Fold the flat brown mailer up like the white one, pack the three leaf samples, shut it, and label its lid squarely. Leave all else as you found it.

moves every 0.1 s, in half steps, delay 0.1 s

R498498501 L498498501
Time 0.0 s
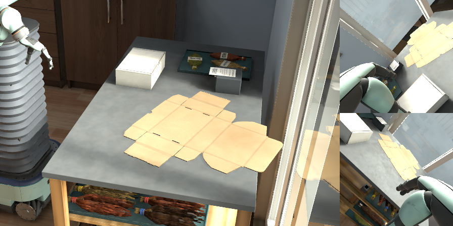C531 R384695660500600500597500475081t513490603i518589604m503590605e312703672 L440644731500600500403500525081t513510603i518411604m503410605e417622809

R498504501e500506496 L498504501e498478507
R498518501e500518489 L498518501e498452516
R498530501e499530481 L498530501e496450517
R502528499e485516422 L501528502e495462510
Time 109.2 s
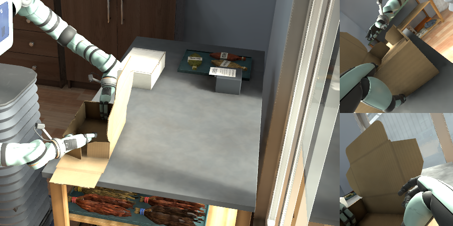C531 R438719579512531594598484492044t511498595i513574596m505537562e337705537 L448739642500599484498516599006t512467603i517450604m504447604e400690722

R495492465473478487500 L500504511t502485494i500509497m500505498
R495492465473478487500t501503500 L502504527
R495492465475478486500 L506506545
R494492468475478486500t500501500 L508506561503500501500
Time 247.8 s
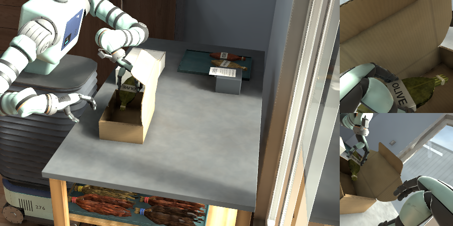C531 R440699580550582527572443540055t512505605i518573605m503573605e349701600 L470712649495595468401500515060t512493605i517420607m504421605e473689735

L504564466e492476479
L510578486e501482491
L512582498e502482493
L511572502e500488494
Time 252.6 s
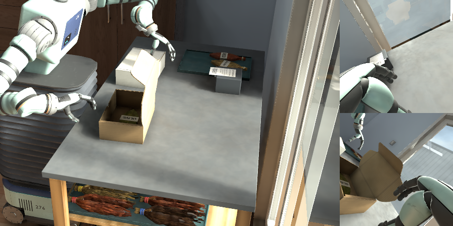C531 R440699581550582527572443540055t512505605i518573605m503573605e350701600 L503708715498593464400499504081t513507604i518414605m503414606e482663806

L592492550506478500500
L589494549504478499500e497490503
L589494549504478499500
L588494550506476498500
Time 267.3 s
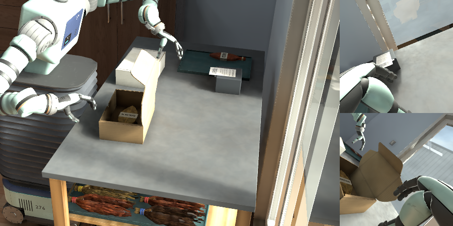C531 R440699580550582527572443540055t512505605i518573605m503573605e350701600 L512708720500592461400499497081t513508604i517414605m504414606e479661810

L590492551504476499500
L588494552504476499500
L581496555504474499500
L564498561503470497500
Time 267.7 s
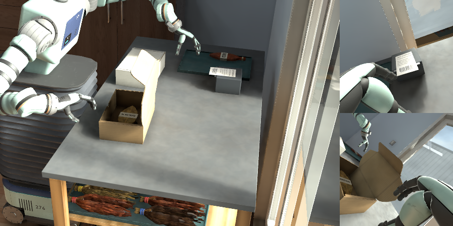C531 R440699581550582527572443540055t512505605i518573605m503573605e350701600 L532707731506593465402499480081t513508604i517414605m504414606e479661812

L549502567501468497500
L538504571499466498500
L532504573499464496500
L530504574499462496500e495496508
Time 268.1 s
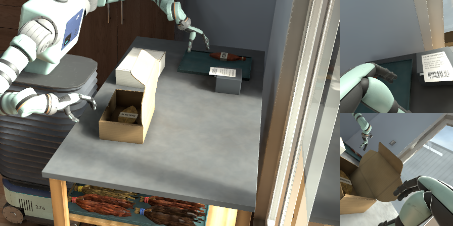C531 R440699581550582527572443540055t512505605i518573605m503573605e350701600 L543708746515593468410500457081t513508604i517414605m504414606e477661814

L530506574499462496500
L532504573499464496500
L532504573499464498500
L531504576499464498500
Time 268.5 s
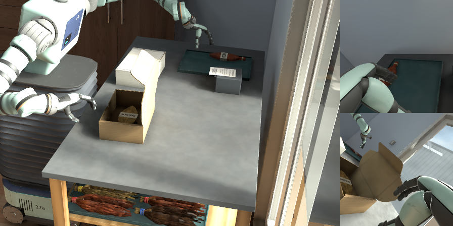C531 R440699581550582527572443540055t512505605i518573605m503573605e350701600 L551709762526593472426501433081t513508604i517414605m504414606e476660817

L530506574499464496500
L532506573499462496500
L532504573499462498500
L530504574499464498500
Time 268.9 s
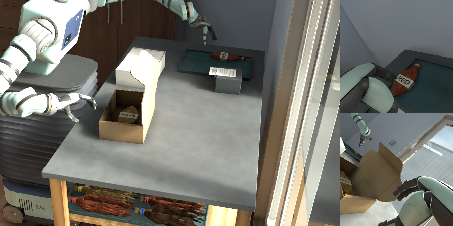C531 R440699581550582527572443540055t512505605i518573605m503573605e350701600 L559711778534592479447501415081t513508604i517414605m504414606e475662817

L530504572499464496500e511504483
L532504571499464496500
L530502568499466496500
L518502542499478498500
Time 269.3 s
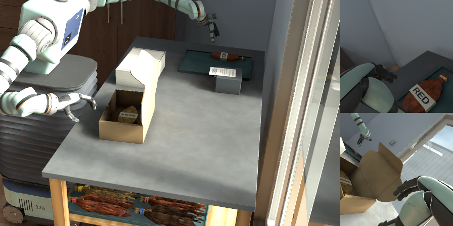C531 R440699581550582527572443540055t512505605i518573605m503573605e350701600 L567713794540591488472500404081t513508604i517414605m504414606e477663814

hold
hold
hold
hold
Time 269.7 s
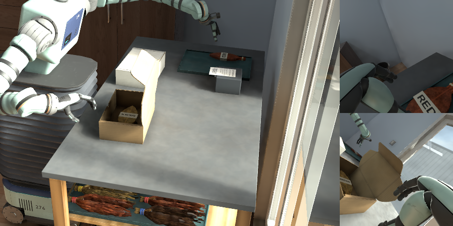C531 R440699581550582527572443540055t512505605i518573605m503573605e350701600 L569713798541591491479500402081t513508604i517414605m504414606e479664812

hold
hold
L498498501
hold
L498498501
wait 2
L519528499
L539560496
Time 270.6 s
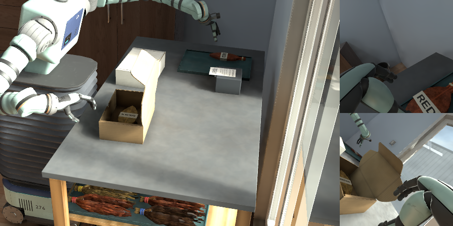C531 R440699581550582527572443540055t512505605i518573605m503573605e350701600 L569714798541591491478500402081t513508604i517414605m504414606e479664812

L547572493
L544568492
L536560493
L523548493501500497500
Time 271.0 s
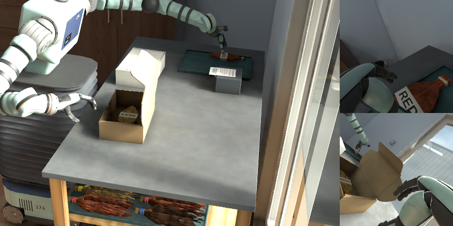C531 R440699581550582527572443540055t512505605i518573605m503573605e350701600 L579730796540591490478499402081t513508604i517414605m504414606e484674798

L508526488
L497508482
L492500479
L490498480
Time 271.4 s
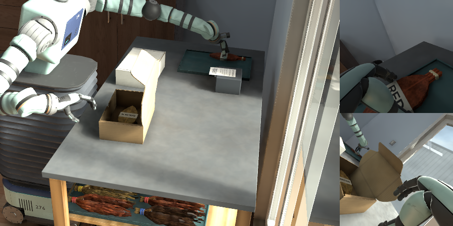C531 R440699581550582527572443540055t512505605i518573605m503573605e349701600 L582735793541591491478500402081t513508604i517414605m504413606e486679787

L492500484
L492502486
L493502488
L493500494
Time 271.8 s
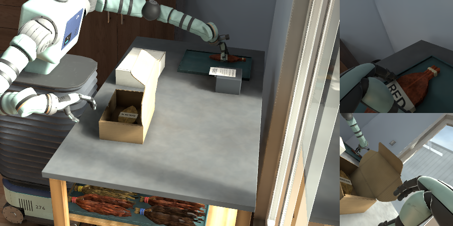C531 R440699581550582527572443540055t512505605i518573605m503573605e349701600 L581736789541591491478500402081t513508604i517414605m504413606e486679787

L492498501
L490498506
hold
L495496504
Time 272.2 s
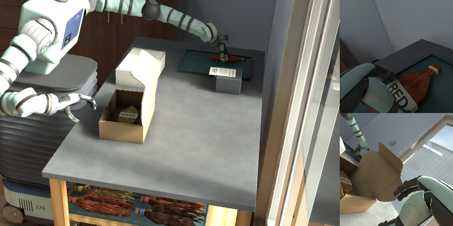C531 R440699581550582527572443540055t512505605i518573605m503573605e349701600 L580736789541591491478500402081t513508604i517414605m504413606e486679788

hold
hold
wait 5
L495498504500496500500
L493500505500490500500
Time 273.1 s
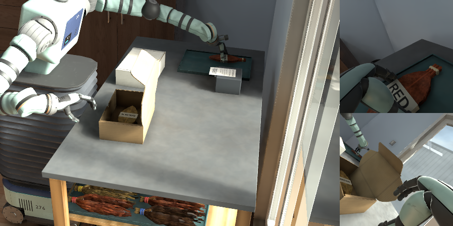C531 R440699581550582527572443540055t512505605i518573605m503573605e349701600 L579736789541591491479500402081t513508604i517414605m504413606e486679789

L494502507500488500500
L495502504500490500500
L494500502499494498500
hold
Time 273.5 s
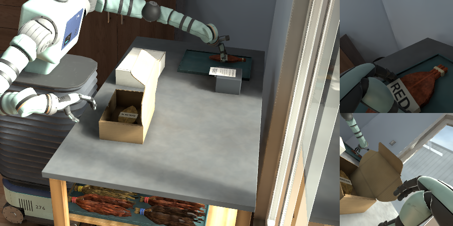C531 R440699580550582527572443540055t512505605i518573605m503573605e349701600 L579737790542591494486500401081t513508604i517414605m504413606e486680785

hold
Lt500496500i500501500m500502500
Lt500494500i500503500m500504500
L496496501t500494500i500503500m500504500
Lt500495500i500504500m500504500
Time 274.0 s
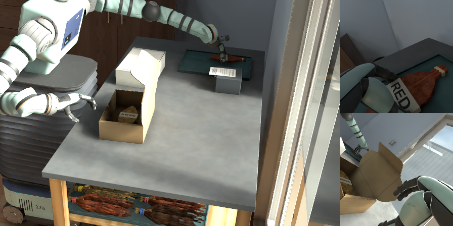C531 R440699581550582527572443540055t512505605i518573605m503573605e349701600 L579737790542590495487500401076t513504604i517416606m504415605e486680785

Lt500495500i500504500m500504500
Lt499494500i501504500m500505500
Lt500494500i501504500m500505500
Lt500499500i500499500m500505500
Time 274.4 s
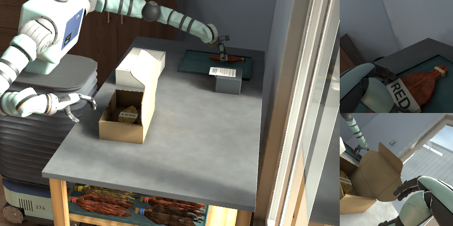C531 R440699581550582527572443540055t512505605i518573605m503573605e349701600 L579737790542590495487500401066t513499604i517420606m504420605e486680785

Lt500498500i499500500m499500500
Lt500494501i500503501m500501500
Lt500491501i500505501
Lm500502500
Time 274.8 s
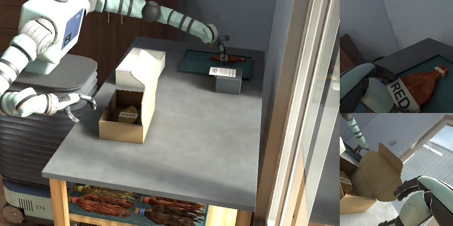C531 R440699581550582527572443540055t512505605i518573605m503573605e349701600 L579737790542590495487500401064t513498604i517420606m503422605e486680785

Lt500493500
Lm500503500
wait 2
L496494501
L496488501
L497482503
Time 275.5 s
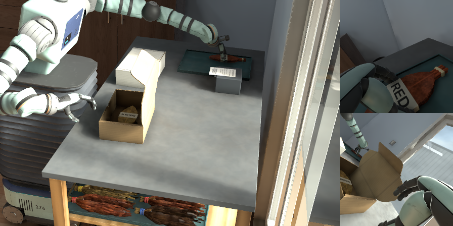C531 R440699581550582527572443540055t512505605i518573605m503573605e349701600 L579737790542590495487500401060t513494605i518422606m503422606e486680786

L497478503
L496468501
L496460501i500504500e504476509
L496470501
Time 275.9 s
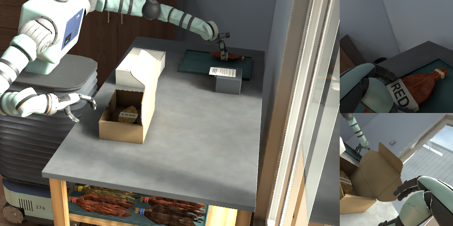C531 R440699581550582527572443540055t512505605i518573605m503573605e349701600 L579732790542590495487500401059t513494605i518422606m503423606e486678788

hold
hold
hold
L470462505
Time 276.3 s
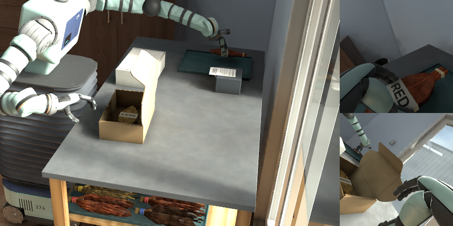C531 R440699581550582527572443540055t512505605i518573605m503573605e349701600 L579729790542590495487500401058t513494605i518423606m504423605e486675789

L445428506t500494500i500504500m500502500
L437426496499508503500
L443442481500516504500
L455464461501524502500
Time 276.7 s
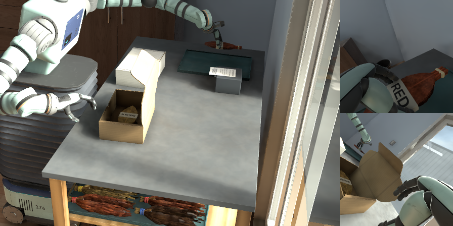C531 R439699581550582527572443540055t512505605i518573605m503573605e349701600 L570718790542590494484500401058t512494605i518424606m504424606e482668804

L465480447501532502500
L467488442501536504500t501494500m500503500
L465488443501538504500e492486514
L465488441501538504500
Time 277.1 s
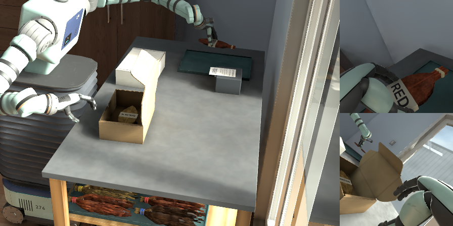C531 R440699580550582527572443540055t512505605i518573605m503573605e350701600 L562713779539591486463501407057t512493605i518424606m504424606e479664811

L465488441501538504500
L467488442501536502500
L469488441501536502500
L467488442501538504500
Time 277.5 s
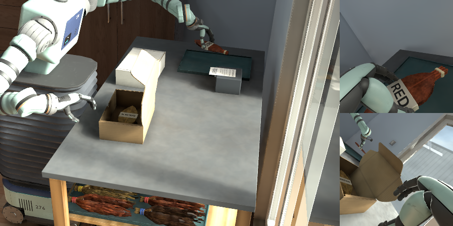C531 R440699581550582527572443540055t512505605i518573605m503573605e350701600 L554711765532592478439502421056t513493605i518424606m504425606e477662814

L467488442501538504500t500494500i499504500
L467488442501536502500
L466488440501536502500
L468488439499536503500
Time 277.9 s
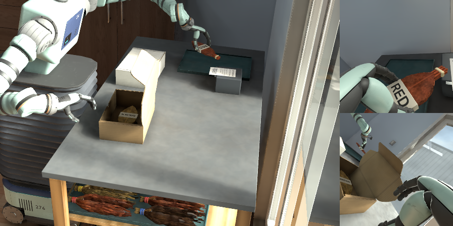C531 R440699581550582527572443540055t512505605i518573605m503573605e350701600 L547709752523593472419502442056t513493605i517424606m503425606e477662814

L469488441499536503500
L463490443501536502500e506494489
L457490444501534502500
L443492447499532503500
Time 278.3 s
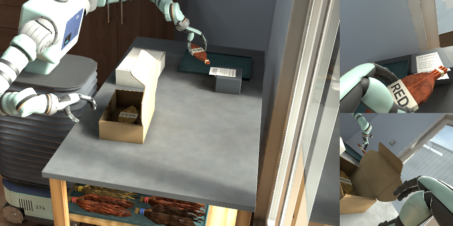C531 R440699581550582527572443540055t512505605i518573605m503573605e350701600 L538707737512594467405501469055t513493605i517424605m503425606e479661812

L427496449496528501500
L413498452496524500500
L407500454494522500500
L406500455494522502500
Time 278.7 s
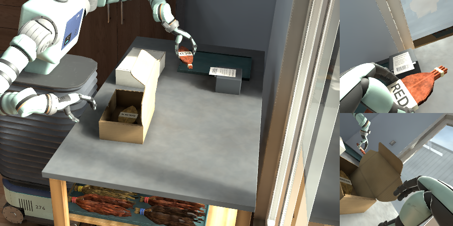C531 R440699581550582527572443540055t512505605i518573605m503573605e350701600 L524707726505593464401500487055t513493605i517424605m503425606e479661812

L405500453494522502500
L405500453494522500500
L407502452494522500500
L413502446496518501500
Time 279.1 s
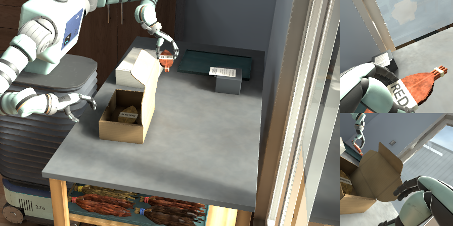C531 R440699580550582527572443540055t512505605i518573605m503573605e350701600 L503707716499592460400500504055t513492605i517424605m503425606e480663809

L424502435496514501500e529508435
L438504423498508501500
L449504412500504500500
L454504406
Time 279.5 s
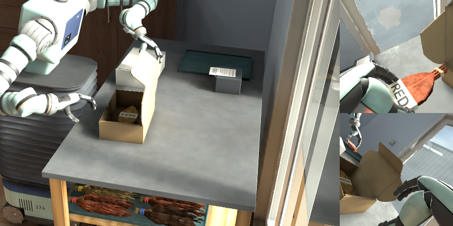C531 R440699581550582527572443540055t512505605i518573605m503573605e350701600 L486709701494591459401500514055t513492605i517425605m503425606e486666794

L457504405
L459504404
L461504404
L469504403
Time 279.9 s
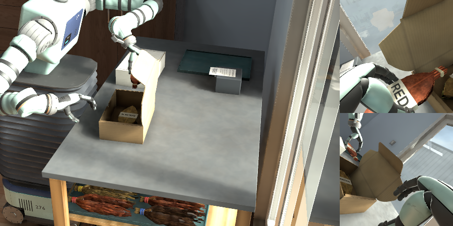C531 R440699580550582527572443540055t512505605i518573605m503573605e350701600 L477710680494591459401500515055t513492605i517425605m503425606e488667768

L477502400
L482500398
L486502401
L489512410e462512423
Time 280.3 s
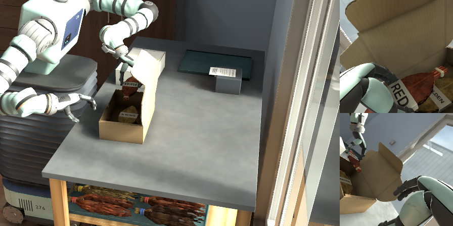C531 R440699580550582527572443540055t512505605i518573605m503573605e349701600 L471712657494591459401500515055t513492605i517425605m503425606e483669745

L493526426t499494499i501504500e463518437
L504548454e473532463
L509564479
L510564494
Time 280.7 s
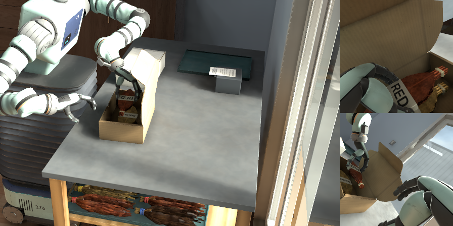C531 R439699580550582527572443540055t512505605i518573605m503573605e349701600 L469719640494591459401500515055t512492604i518425605m503425606e475673732

L509552501t500496500i500503500
L505528502t500499500i500501500m500501500
Lt500501500i500499500m500499500
Lt500501500i500498500m500498500
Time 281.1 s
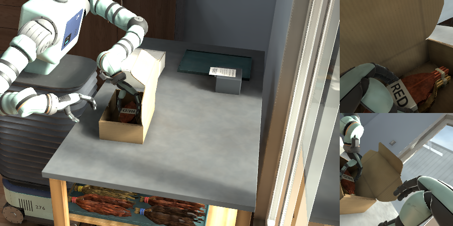C531 R440699581550582527572443540055t512505605i518573605m503573605e349701600 L471730639494591459401500515055t511493604i518425605m504425606e473680731

Lt500502500i500498500m500497500
Lt500502500i500497500m500497500
Lt501507500i500495500m500495500
Lt501513500i500491500m500490500
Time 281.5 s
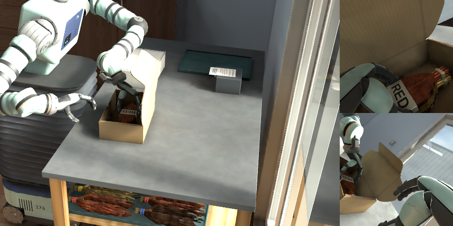C531 R440699580550582527572443540055t512505605i518573605m503573605e349701600 L471730639494591459401500515060t511495604i518422605m503422606e473680731

Lm500492500
Li500497500m500496500
hold
hold
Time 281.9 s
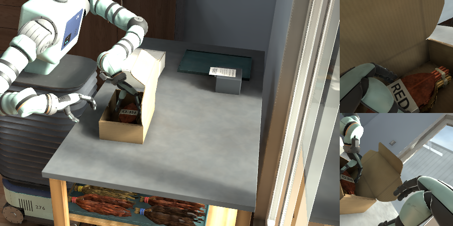C531 R440699580550582527572443540055t512505605i518573605m503573605e349701600 L471730639494591459401500515081t512508604i518414605m503414606e473680731

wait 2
Le496516501
Le490546508
L497496503e482568509
Le473574508
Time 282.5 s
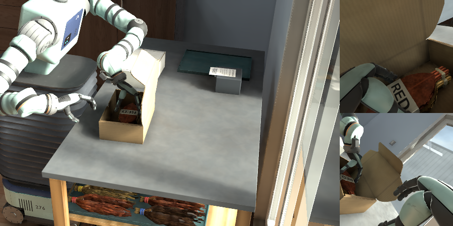C531 R440699580550582527572443540055t512505605i518573605m503573605e349701600 L471730639494591459401500515081t512508604i518414605m503414606e473685732

Le467572504
Le473550502
hold
L498496501
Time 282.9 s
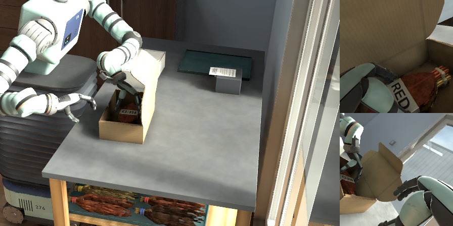C531 R440699580550582527572443540055t512505605i518573605m503573605e349701600 L471730639493591459401499515081t512508604i518414605m503414606e467699734

hold
hold
L499494503
L498484505e511482500
L496452519e526464507
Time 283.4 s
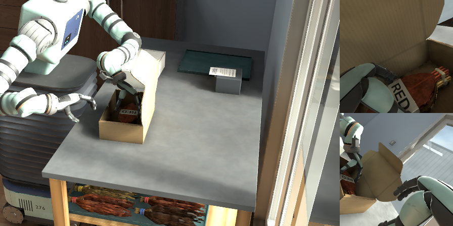C531 R440699580550582527572443540055t512505605i518573605m503573605e350701600 L471730639494591459401500515081t512508604i518414605m503414606e467699734

L497420537e533466519
L497420559500504500500e533480537
L499436575500506500500e533492554
L505456590500510500500e534500573
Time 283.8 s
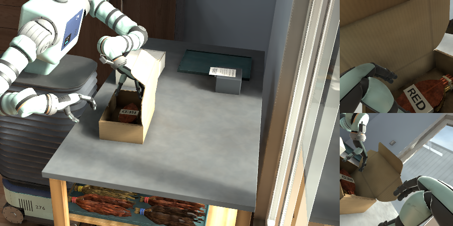C531 R440699580550582527572443540055t512505605i518573605m503573605e350701600 L471715649493591458401500516081t512508604i518414605m503414606e473693739

L509474602500514500500e527518588
L513484606502514499500e522522597
L517486607506514498500e518510598
L525486604511514496500
